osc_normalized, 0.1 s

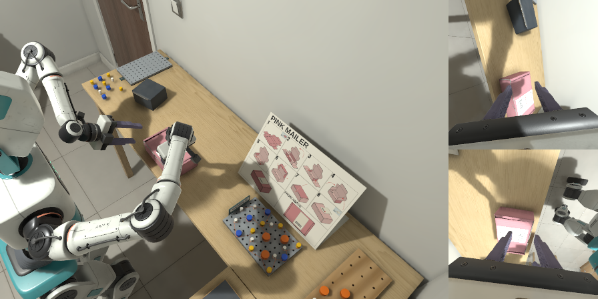R 508 -108 137, 1 43 -90, -100 2 0, 60. L 458 75 141, 80 -2 -61, 61 -2 80, 63. Base. Camera 187 -803 1125, 39 47 -79, 77 -64 0

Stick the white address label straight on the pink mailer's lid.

[-0.004, -0.090, 0.049, -0.006, 0.006, -0.002, -0.16, 0.013, 0.097, 0.027, -0.009, 0.059, 0.004, -0.09, 0.000, 0.000, 0.000]
